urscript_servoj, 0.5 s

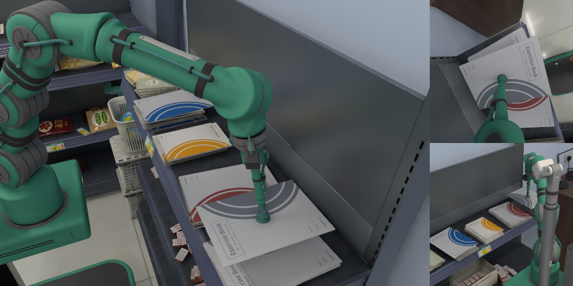R joints 39 22 7 77 -20 73 -137, 561 -408 80, 16 -12 -98, -96 22 -19, 0. Torso joints 513. Camera 264 -847 661, 31 75 -58, 92 -38 -1
servoj([0.6878, 0.3919, 0.1234, 1.3448, -0.3418, 1.2702, -2.3857])
rq_move(255)
set_torso([0.513])

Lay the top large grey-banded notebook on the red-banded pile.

servoj([0.5208, 0.2295, 0.1756, 1.5192, -0.3362, 1.2376, -2.1467])
